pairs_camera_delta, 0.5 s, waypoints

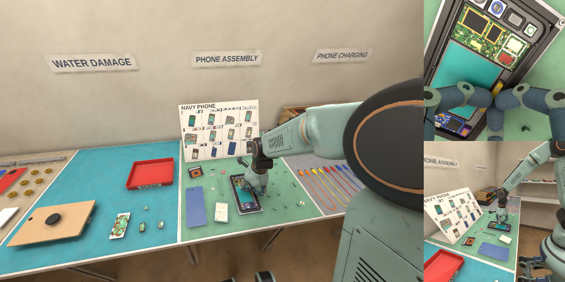R 174 216 618, 0 77 64, 99 -10 13, 3, tips 0 -11 133, 7 5 132, -7 5 132. Base. Camera 576, 0 -77 -64

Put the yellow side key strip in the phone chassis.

grip=+10 thumb thumb_x=+0 thumb_y=-3 thumb_z=-1 index index_x=+5 index_y=+2 index_z=+0 middle middle_x=-6 middle_y=+2 middle_z=+0 | base forward=+0 left=+0 turn_left=+0.0
